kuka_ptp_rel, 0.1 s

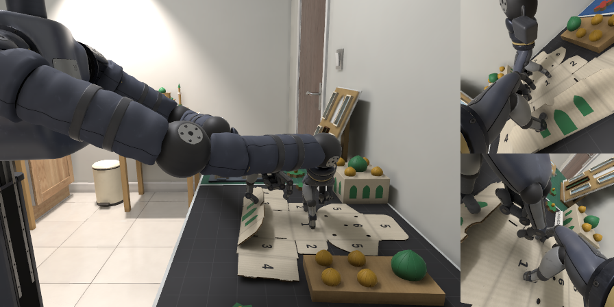R joints 62 0 -53 34 77 -62 -61, 657 22 16, 3 0 -100, 20 98 1, 83, tips 15 -2 124, 24 94 125, 6 97 125, -10 40 66, -22 39 59. L joints 53 28 -76 105 15 -71 66, 556 32 58, 19 -4 -98, -96 20 -19, 40, tips 15 -9 115, 15 -84 116, 6 -44 75, -10 -40 66, -21 -39 60. Torso joints 674. Base. Camera 414 -756 378, 5 97 -24, 100 -6 -2

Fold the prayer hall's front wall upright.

R: PTP_REL {A1 0.47, A2 -0.69, A3 0.27, A4 -1.87, A5 0.36, A6 0.06, A7 -1.13}
R: GRIP(68.0)
L: PTP_REL {A1 0.21, A2 -0.76, A3 0.00, A4 -2.24, A5 1.11, A6 0.98, A7 -1.09}
L: GRIP(29.6)
SET_base({forward -0.2, left 0.0, turn_left 0.05})
